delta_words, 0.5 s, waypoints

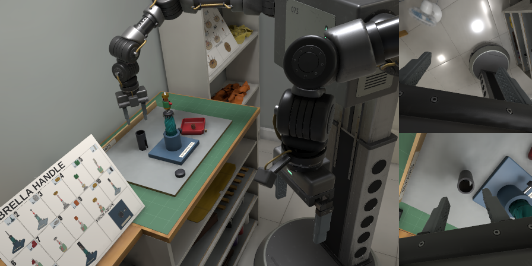R -316 749 1242, 0 100 0, 94 0 34, 56. L 130 520 488, 0 100 0, -38 0 93, 110. Base. Camera 902, -5 56 83, 100 10 0

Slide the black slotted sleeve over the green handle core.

R down 113 ccw 8 L right 0 B500500500
